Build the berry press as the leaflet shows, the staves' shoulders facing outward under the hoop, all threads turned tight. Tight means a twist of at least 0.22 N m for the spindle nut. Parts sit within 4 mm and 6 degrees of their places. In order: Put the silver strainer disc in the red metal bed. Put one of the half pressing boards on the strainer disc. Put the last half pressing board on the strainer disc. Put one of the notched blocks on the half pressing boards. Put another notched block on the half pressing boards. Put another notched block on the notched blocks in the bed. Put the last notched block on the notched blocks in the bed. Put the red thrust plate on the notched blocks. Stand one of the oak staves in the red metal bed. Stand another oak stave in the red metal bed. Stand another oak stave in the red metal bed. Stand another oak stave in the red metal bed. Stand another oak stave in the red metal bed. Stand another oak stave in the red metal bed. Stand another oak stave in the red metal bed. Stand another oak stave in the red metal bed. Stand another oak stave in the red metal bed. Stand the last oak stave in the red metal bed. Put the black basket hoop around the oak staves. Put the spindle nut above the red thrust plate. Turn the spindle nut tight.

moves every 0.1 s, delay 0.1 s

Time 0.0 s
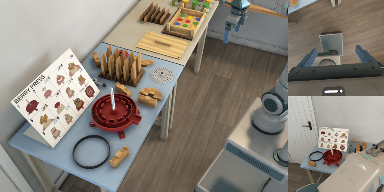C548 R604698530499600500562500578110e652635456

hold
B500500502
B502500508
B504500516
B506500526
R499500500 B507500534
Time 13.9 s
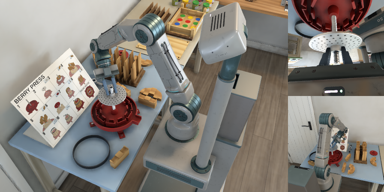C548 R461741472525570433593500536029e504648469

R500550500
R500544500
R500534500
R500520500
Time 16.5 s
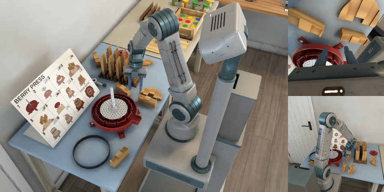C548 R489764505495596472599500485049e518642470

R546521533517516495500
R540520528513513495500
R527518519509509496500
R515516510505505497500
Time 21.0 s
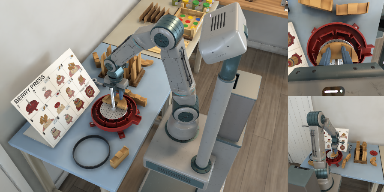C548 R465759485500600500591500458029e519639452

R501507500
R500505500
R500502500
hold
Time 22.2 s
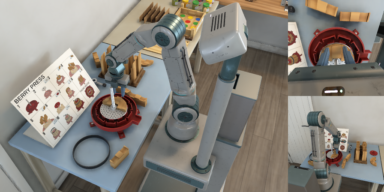C548 R467755491499600500596501471037e521639453

R517479556500463500504
R517480557500460500500
R517481557500459500500
R517482556501457500500
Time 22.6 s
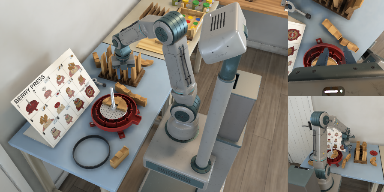C548 R473746513499600500597501522041e523639458

R517483556501456500500
R517483555501456499500
R516483555500456499503
R516484554500455500500
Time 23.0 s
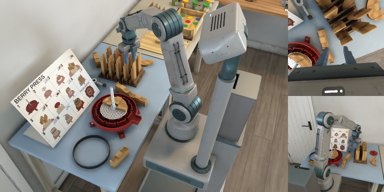C548 R480739536499600500567500574042e520641467

R516486555500455500500
R516491555501455500500
R516497556501455500503
R517509555501455500500
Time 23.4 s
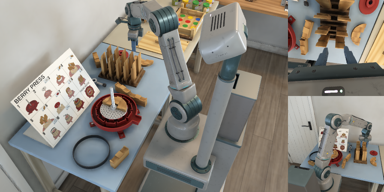C548 R486734559500600500511500599047e518646480

R516521551500456500500
R512536542500457500500
R509548532501458500500
R506557521501459501500
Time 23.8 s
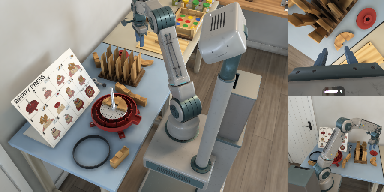C548 R492744578500600500451500587047e518655498

R503561512501461501503e499523527
R501557504500467500500e498521522
R499549501501473500500
R500536500501482500500
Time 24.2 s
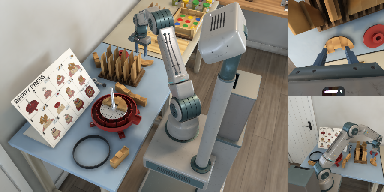C548 R493768583500600500415500553050e518665510

R500525499501490500500
R500512499500496500500
hold
hold
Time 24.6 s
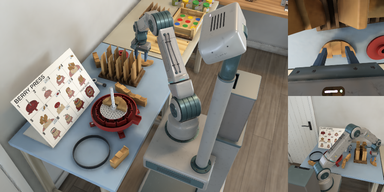C548 R493777583499600500409499541050e518669514

R499500500
R499502500
R500511500
R500519500
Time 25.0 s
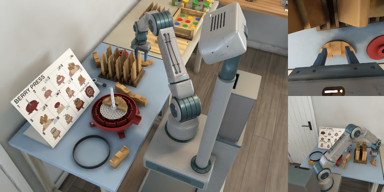C548 R493777583499600500409499541050e518669514

R500517500
R499509500
hold
R500501500501500500460
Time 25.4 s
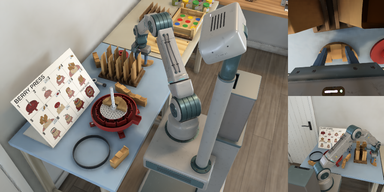C548 R493783583499600500409499541050e517672516

R500500500500500500460
R500500500500500500466
hold
R500499500
R500489500
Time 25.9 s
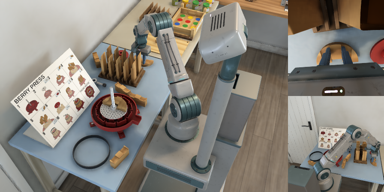C548 R493783583499600501409499541029e517672516

R500476500
R500458500
R500445499
R500436499
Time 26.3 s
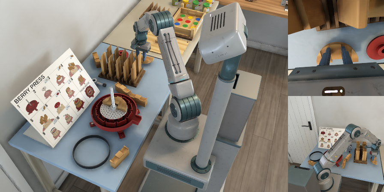C548 R493774583499600501409499541029e518668513

R499433497
R497433492
R495434486
R492438476
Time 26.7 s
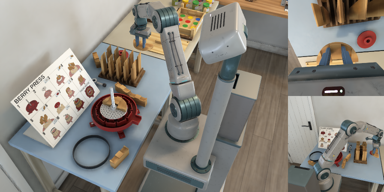C548 R493748581499600501409499541029e522658504

R489444467
R485454456
R482463448
R480473442
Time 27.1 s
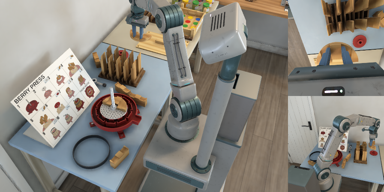C548 R488725569499600501409499541029e525648490

R479481439
R479489437
R479494436
R478495436
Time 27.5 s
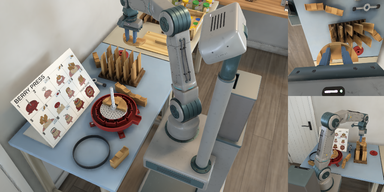C548 R480716544499600501409499541029e529640472

R478495436
R478495436
R478496436
R478496436
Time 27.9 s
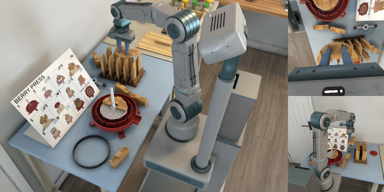C548 R472714518499600501409499541029e534637458

R478496436
R478496436
R478497436
R478500436
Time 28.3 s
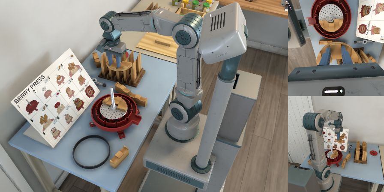C548 R463713491499600501409499541029e538636449

R479504437
R479513439
R481523444
R485538458
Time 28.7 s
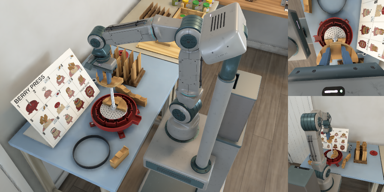C548 R455715465499600501409499541029e538636446

R491549473
R496559489
R501561500
R505554510
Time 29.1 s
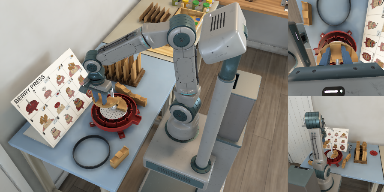C548 R451734453500600500409499541029e530637450

R508543516
R507530514
R504521509
R501511504
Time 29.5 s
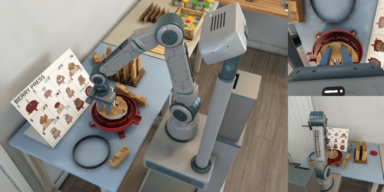C548 R453753457499600500409499541029e521639455

hold
hold
hold
hold
R503501506500501500500
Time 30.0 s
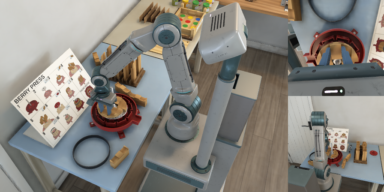C548 R453755458499600500409499541029e520639456

R506503512
R507503513
R505503510
R503507505
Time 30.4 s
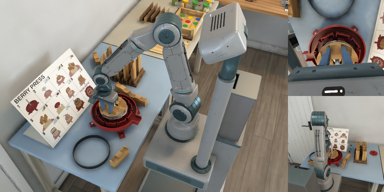C548 R455756462499600500409499542029e520639457

R501512502
R500513501
R500511500
R500508500
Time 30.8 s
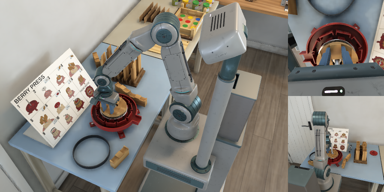C548 R455760463499600500409499542029e518640458

R500505500
hold
hold
R500486500
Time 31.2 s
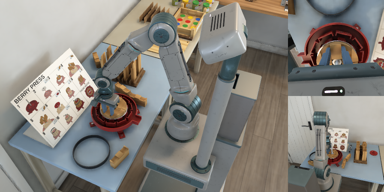C548 R455763463499600500409499542029e516641459

R499474498
R495477490502501499500
R492491483504501498500
R493500485
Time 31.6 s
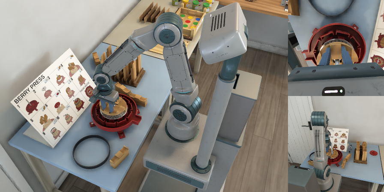C548 R455755462499600501409499542029e521639456

hold
hold
R499500501
R500500501
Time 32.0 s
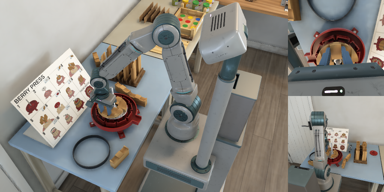C548 R453756458501600504410499543029e519639455

R503501507498500501500
R506502512496499502500
R506503514
R505503510
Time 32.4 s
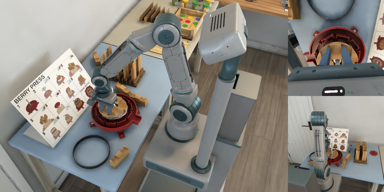C548 R454756460500600501409499542029e520639456

R503507505
R501511502
R500513501
R500511500
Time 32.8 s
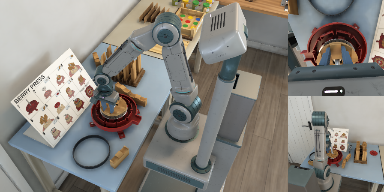C548 R455759463499600500409499542029e519640458

R501508500
R500505500
hold
hold
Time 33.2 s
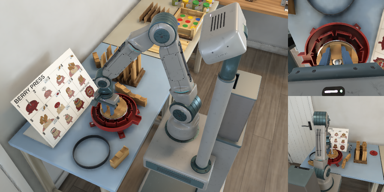C548 R455763463499600500409499542029e516641459

hold
R500486500
R499474499
R496477490
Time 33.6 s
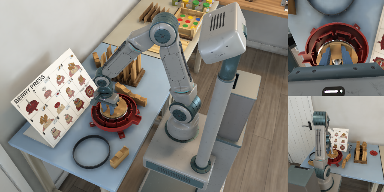C548 R455759463499600500409499542029e517640459

R492491482
R493499485501500499500
hold
hold
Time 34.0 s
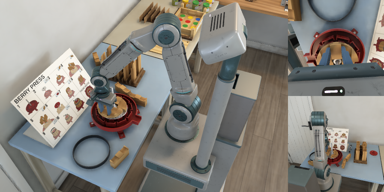C548 R453755458500600501409499542029e520639456

hold
R497497492500497500500
R494495482500493500500
R489500466500486500500
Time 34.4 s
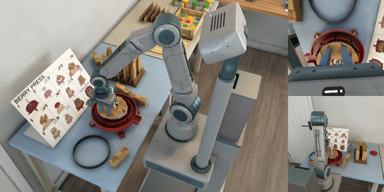C548 R452755456500600501408499539029e520639456

R485509455500481500500
R482516446499475500500
R481520443499472501500
R482523443499471501500
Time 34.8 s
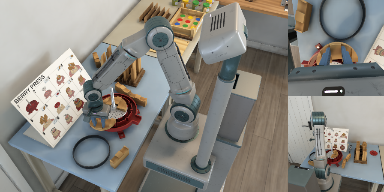C548 R446759437500600501401500511029e512641454

R483526446499472501500
R486530456499476500500
R490531467499481500500
R494526481500487501500
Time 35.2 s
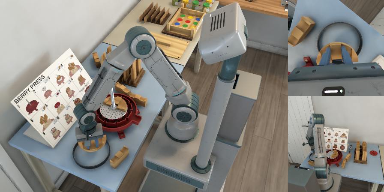C548 R440770417499600500403499475029e496649451

R497519491500493501500
R500510498500497500500
R500504501
R500500501
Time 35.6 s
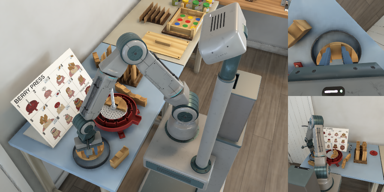C548 R439777413499600500406499465029e488654449

hold
R500500500
R500506500
R500512500
R500514500
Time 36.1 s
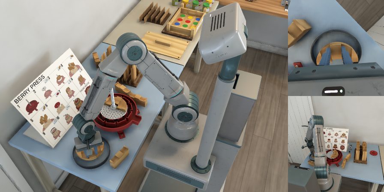C548 R439778413499600500406499466029e487655449

R501511500
R501507500
R500504501
R500502501
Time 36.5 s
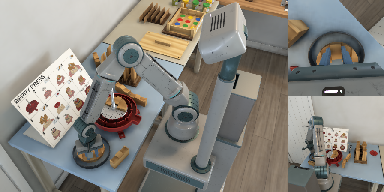C548 R439783413499600500406499466029e484657448

hold
hold
R500500500500500500510
R500500500500500500508
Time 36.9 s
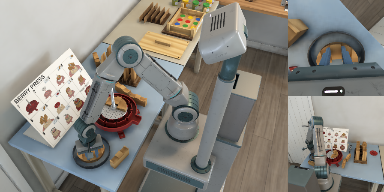C548 R439783414499600500406499466029e484657448

hold
hold
R500499500
R499493500
R499486500500500500509
